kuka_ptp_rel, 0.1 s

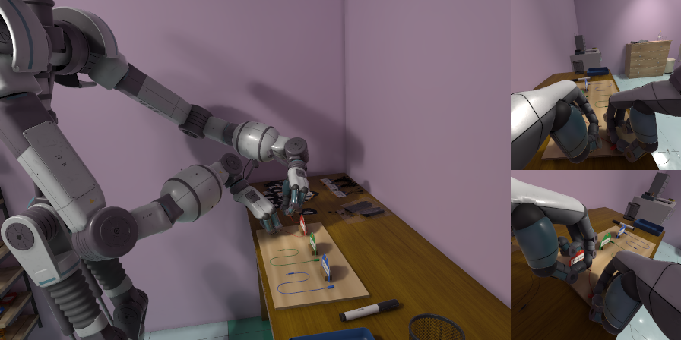R joints 30 5 -59 91 -16 -98 119, 574 111 8, 24 23 -94, 53 -85 -7, 0, tips 24 47 133, 28 66 136, 9 54 84. L joints 48 36 -56 72 110 -64 -51, 623 112 59, -36 -34 -87, -39 90 -19, 0, tips 24 -50 132, 28 -65 136, 9 -55 81. Torso joints 564. Base. Camera 622 -949 535, -8 96 -28, 100 6 -8

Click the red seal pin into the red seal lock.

R: PTP_REL {A1 -0.62, A2 -1.05, A3 1.58, A4 -0.48, A5 -0.21, A6 -1.79, A7 1.89}
L: PTP_REL {A1 -1.03, A2 0.34, A3 -0.04, A4 1.48, A5 -1.51, A6 2.45, A7 -0.43}
